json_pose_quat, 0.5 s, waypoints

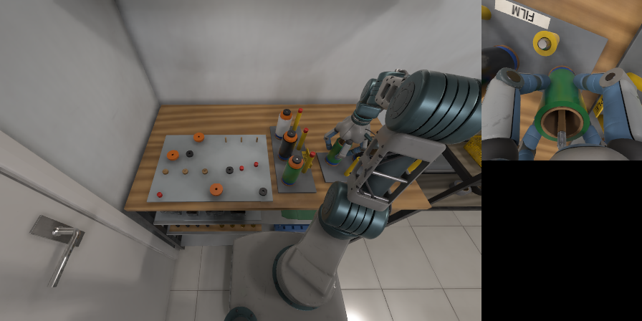R 496 -213 90, 0 0 -100, 38 92 0, 52, tips 0 -35 157, 36 0 157, 0 36 157, -35 0 158. Base. Head 2 55. Camera 12 165 687, 57 2 -82, 3 -100 0
{"arm": {"position": [0.496, -0.213, 0.090], "rotation": [0.000, 0.196, 0.981, 0.000], "gripper": 0.052, "thumb": [0.000, -0.035, 0.157], "index": [0.036, 0.000, 0.157], "middle": [0.000, 0.036, 0.157], "ring": [-0.035, 0.000, 0.158]}, "base": [0.000, 0.000, 0.000], "head": [0.033, 0.960]}

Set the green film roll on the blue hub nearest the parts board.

{"arm": {"position": [0.496, -0.213, 0.119], "rotation": [0.001, 0.193, 0.981, 0.002], "gripper": 0.075, "thumb": [0.000, -0.047, 0.158], "index": [0.047, 0.000, 0.158], "middle": [0.000, 0.047, 0.158], "ring": [-0.047, 0.000, 0.158]}}
